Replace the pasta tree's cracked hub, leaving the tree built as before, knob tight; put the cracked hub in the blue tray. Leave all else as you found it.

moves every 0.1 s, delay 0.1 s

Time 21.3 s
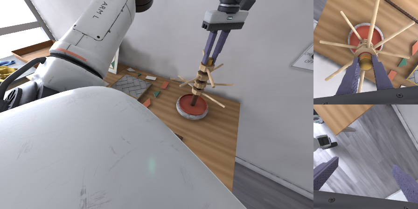C548 R612570250500600500596500527128e611529180 L557560367500600500402500483029e488500338 E553549

L501498499500446500500e501500500
L501498499500446500500
L501498499500446500500
L501498499500445500500e501501501
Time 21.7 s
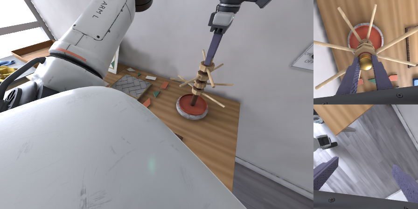C548 R612570250500600500596500527128e611529180 L557560367500600500455500411029e488499338 E553549

L502498499500445500500
L502498499500446500500
L502498499500446500500e501501500
L501498500500446500500
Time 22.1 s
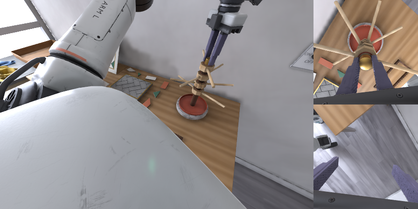C548 R612570250500600500596500527128e611529180 L557560366500600500536500407029e488499338 E553549

L501498500500446500500
L501498500500445500500e500500500
L501498500501445500500
L501498500501446500500e501500500
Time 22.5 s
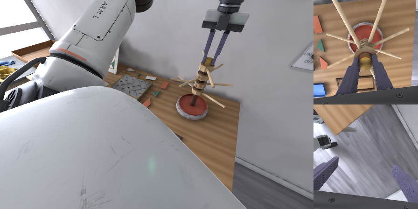C548 R612570250500600500596500527128e611530180 L557560366500600499594500465029e488500338 E553549

L501498500500446500500
L501498500500445500500
L501498500500445500500e501500500
L501498500500446501500
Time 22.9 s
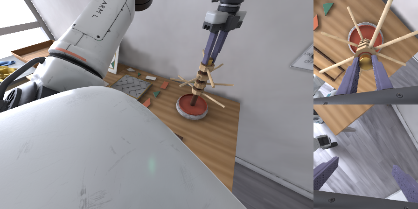C548 R612570250500600500596500527128e611529180 L557560366500600500589500546029e488499338 E553549

L501498500500446501500
L501498500500445500500
L501498500500449500511
L501498500500469501500
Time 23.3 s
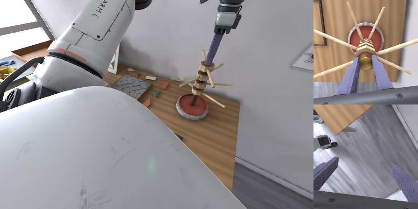C548 R612570250500600500596500527128e611529180 L557560367500600500527500596029e488498337 E553549

L501498500500490500500
hold
L499501500
hold
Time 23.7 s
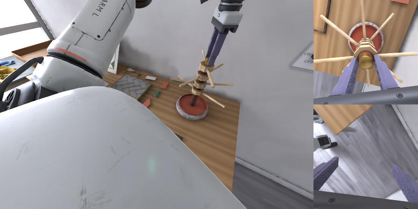C548 R612570250500600500596500527128e611529180 L557559367500600500509500600040e488498337 E553549

L499501500
hold
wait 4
L499501500
hold
